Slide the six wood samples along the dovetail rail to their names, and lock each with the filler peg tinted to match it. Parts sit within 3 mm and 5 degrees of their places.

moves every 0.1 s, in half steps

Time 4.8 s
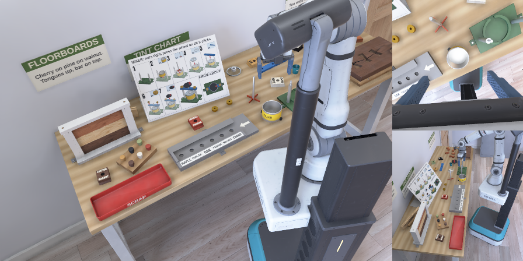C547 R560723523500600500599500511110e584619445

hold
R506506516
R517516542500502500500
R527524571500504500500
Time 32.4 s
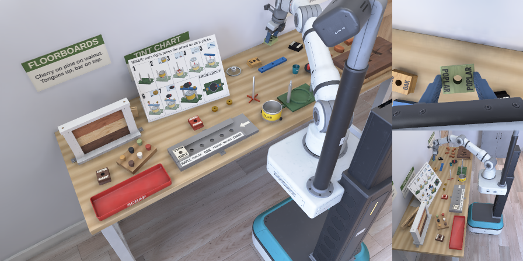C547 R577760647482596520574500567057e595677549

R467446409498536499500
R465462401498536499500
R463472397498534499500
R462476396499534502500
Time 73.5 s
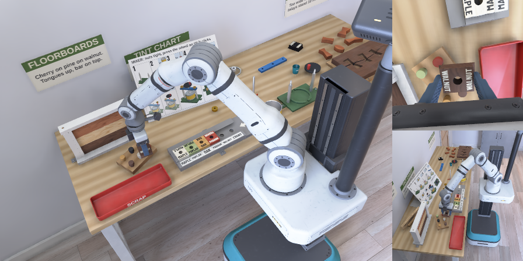C547 R426759468500600500540500408057e494641445

R607500540500496500500
R604500540
R604500540498498499500
R605500539
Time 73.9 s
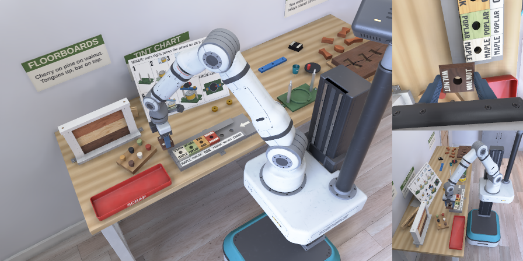C547 R447759476499600500542500409057e507634448

R607498540501496498500
R607498540
R604500540
R604500540500498500500
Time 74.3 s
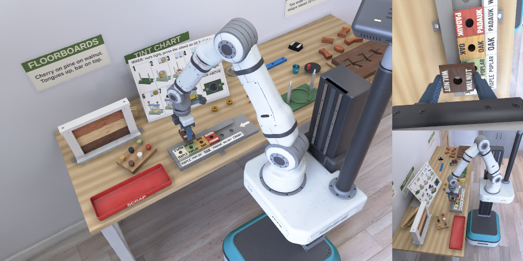C547 R467759483499600500543500410057e518629450

R604500540500496500500
R607500540
R607500540501496498500
R605498539
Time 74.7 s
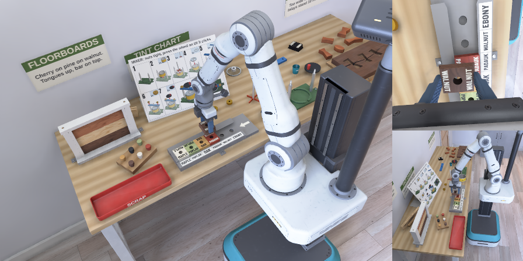C547 R488759492499600500545500411057e529625452

R605500539
R606502542500498497500
R606504542500496497500
R602506539
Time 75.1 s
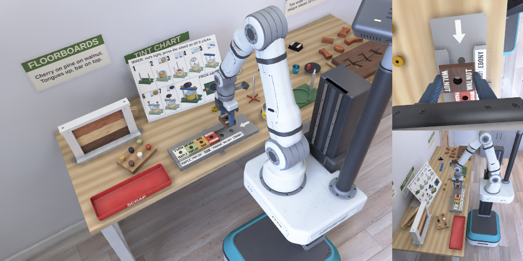C547 R512759501499600499547500412057e538624454

R596512537500498500500
R571522529500498500500
R543530519
R519522508
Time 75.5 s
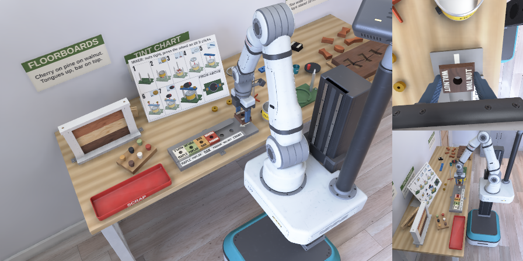C547 R527763506499600499548500412057e543626460

hold
hold
hold
R499500502
hold
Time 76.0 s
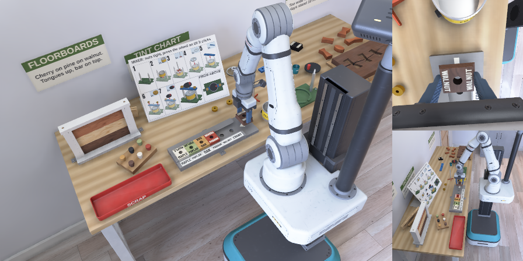C547 R528764507499600500548500413057e543626461

R499508502
R497524500
R497534500
R498534499
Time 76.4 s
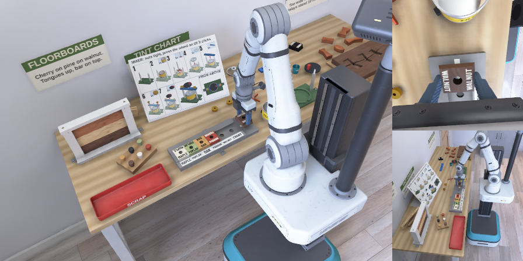C547 R528769507499600499548500413057e542628465

R497526498
R495518496
R491510496
R487504493
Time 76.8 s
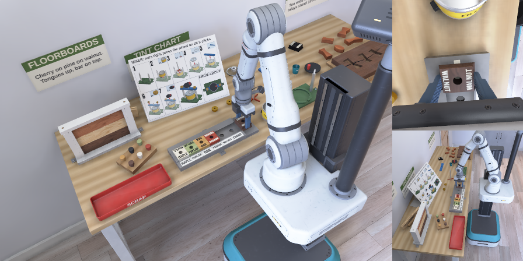C547 R527773507499600500548500413057e540630469

R484500491
R483500490
R478500486
R469500485
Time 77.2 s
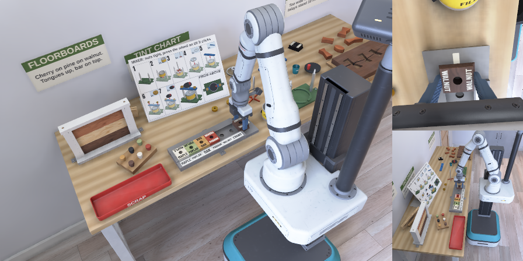C547 R524773504500600500549500413057e538630468

R456500478
R444500472
R434500465
R432500464
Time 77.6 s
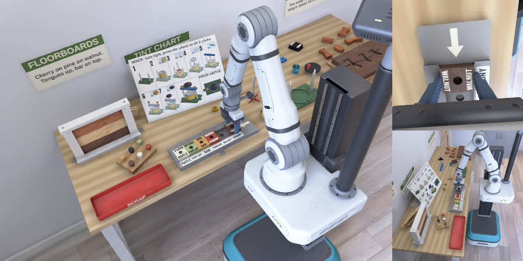C547 R513773499500600500548500413057e532630465

R441500470
R453500476
R467500484
R477500488
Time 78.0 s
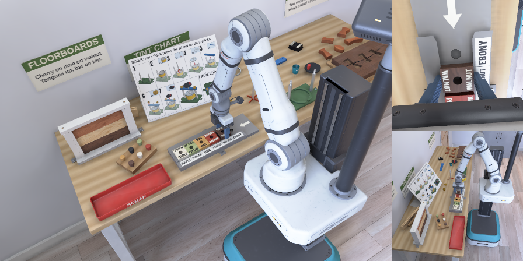C547 R504773493500600500548500413057e527630462

R485500494
hold
hold
R497500500500500500515
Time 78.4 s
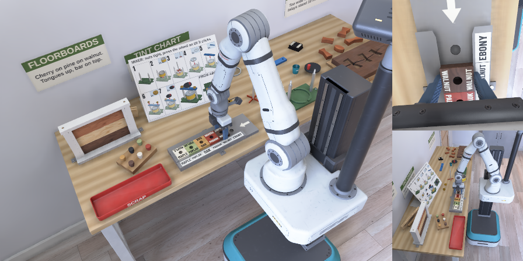C547 R503773493500600500548500413057e526630461

R499500502
hold
hold
hold
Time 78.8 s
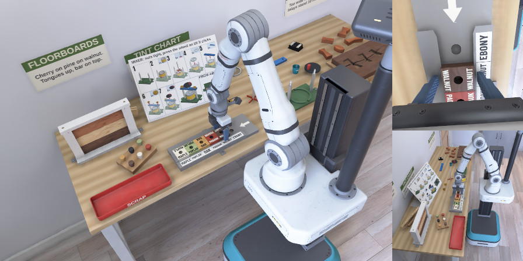C547 R502773493500600500549500413072e526630461

hold
hold
hold
R500470503
R503438507500502500500
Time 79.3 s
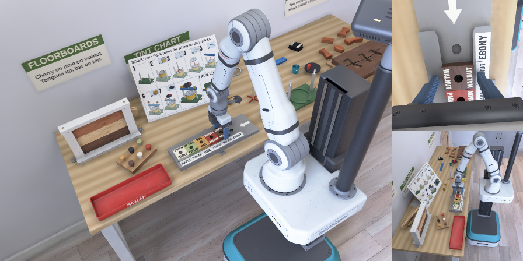C547 R502769493500600500548500413072e527629460

R506412522500506500500
R510404534500510500500
R511402550501512498500
R513406554501512498500
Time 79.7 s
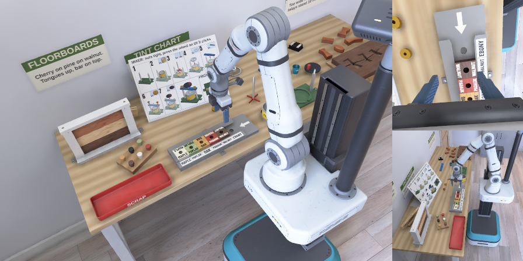C547 R504750501500600500542500409072e538623449

R514408559500512500500
R514410562500512500500
R514412562500512500500
R515418558500512500500
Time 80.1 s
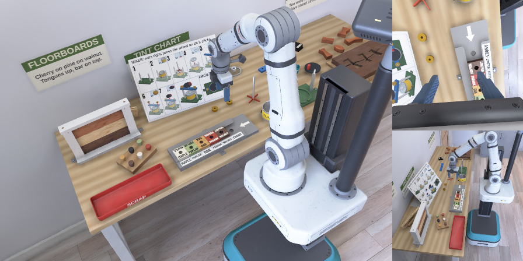C547 R507734512500600500535500406072e543621445

R511430550500510500500
R509446539501506498500
R505470521
hold
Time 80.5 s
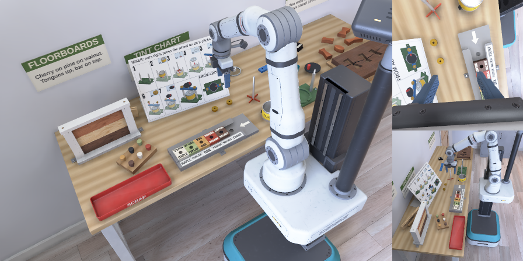C547 R509722520500600500531500405072e545621445

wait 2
B500500505
B500500519
R498500499 B500500539
B500500557
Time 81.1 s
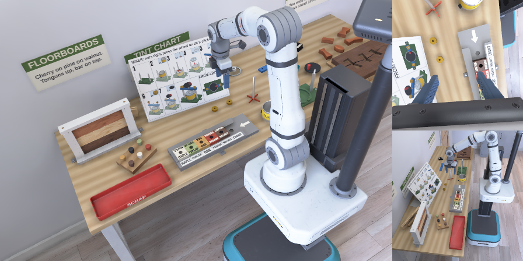C547 R506722518500600500533500406072e544621444

B500499566
B500499562
B500499547
B498498528
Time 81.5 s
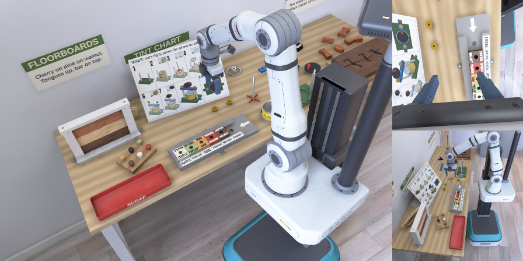C547 R497722510500600500544500410072e543621441

B492498511
R502500504 B484498498
B476499487
B469499476
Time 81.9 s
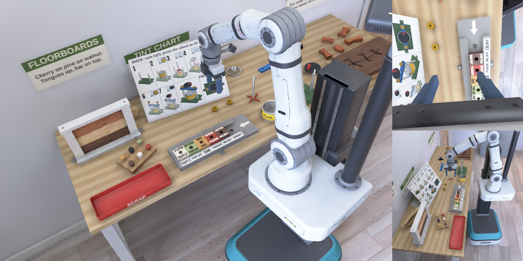C547 R500722513500600501546500411072e548621445

R500500500500502500500 B462500464
R502500501 B456501453
B452502446
B449503441
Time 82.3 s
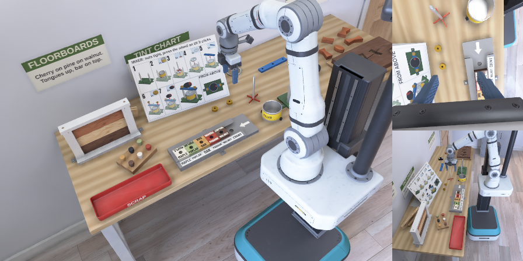C547 R519722527500600501539500408072e562621456

B447504438
B446506439
B447506441
R500500500 B450507445
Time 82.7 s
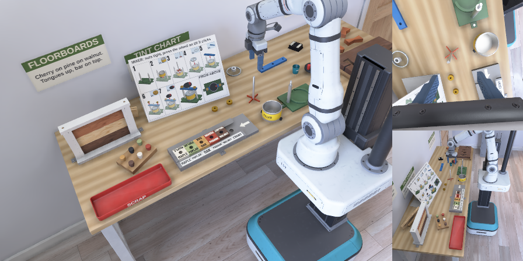C547 R548722547500600500528500404072e582621471

B454508454
B459509463
B465509476
R497500498 B472510488
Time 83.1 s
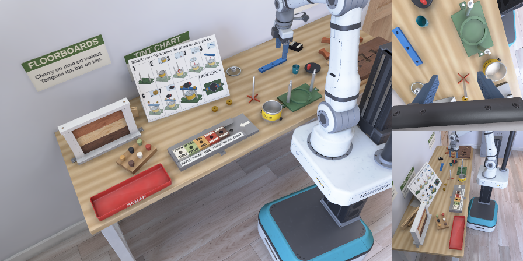C547 R577722562500600500515500401072e600621482

B480510498
B487511505
hold
hold
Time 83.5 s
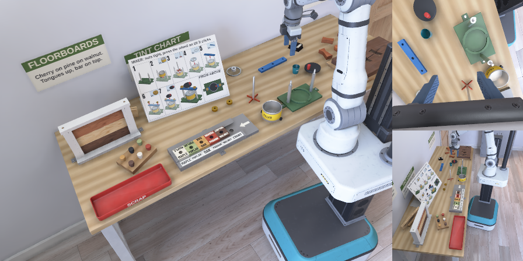C547 R583722564500600500513500401072e605621484

hold
hold
hold
R510512527500494500500 B500500500
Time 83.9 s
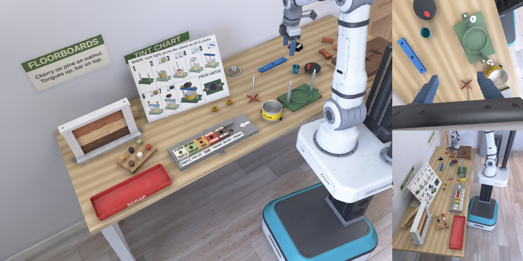C547 R582722564500600500514500401072e605621484

R521526557500488500500
R529538583500482500500
R534542593500480500500
R536544597500478500500
